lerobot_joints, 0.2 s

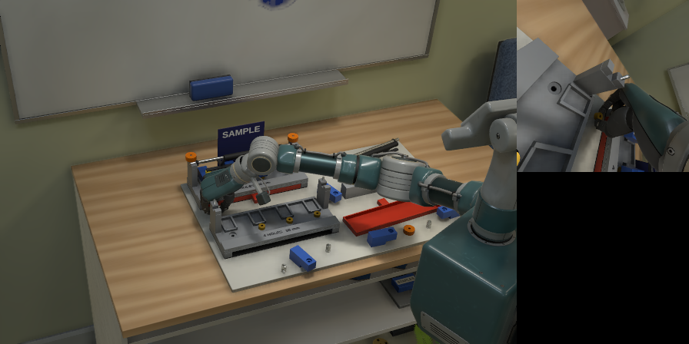R joints 68 12 -65 57 59 -53 -26, 731 33 27, 28 -17 -95, 50 87 -1, 4, tips 15 33 125, 15 60 126, 7 44 69, -10 40 61, -21 40 55. Torso joints 572. Camera -320 953 1197, 56 -57 -60, -69 -72 4
{"j1.pos": 68.3, "j2.pos": 12.4, "j3.pos": -65.5, "j4.pos": 57.5, "j5.pos": 59.3, "j6.pos": -53.3, "j7.pos": -26.3, "grip.pos": 4, "thumb_x.pos": 15.0, "thumb_y.pos": 33.3, "thumb_z.pos": 124.5, "index_x.pos": 15.5, "index_y.pos": 60.2, "index_z.pos": 125.5, "middle_x.pos": 6.7, "middle_y.pos": 43.6, "middle_z.pos": 68.9, "ring_x.pos": -9.6, "ring_y.pos": 40.3, "ring_z.pos": 60.9, "little_x.pos": -20.7, "little_y.pos": 40.1, "little_z.pos": 54.9, "t1.pos": 572.4}

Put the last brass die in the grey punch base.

{"j1.pos": 68.4, "j2.pos": 12.4, "j3.pos": -65.5, "j4.pos": 57.6, "j5.pos": 59.3, "j6.pos": -53.5, "j7.pos": -26.3, "grip.pos": 0, "thumb_x.pos": 16.0, "thumb_y.pos": 42.3, "thumb_z.pos": 121.5, "index_x.pos": 16.4, "index_y.pos": 52.6, "index_z.pos": 122.9, "middle_x.pos": 6.7, "middle_y.pos": 43.6, "middle_z.pos": 66.9, "ring_x.pos": -9.6, "ring_y.pos": 40.3, "ring_z.pos": 58.6, "little_x.pos": -20.7, "little_y.pos": 39.9, "little_z.pos": 53.1, "t1.pos": 572.5}
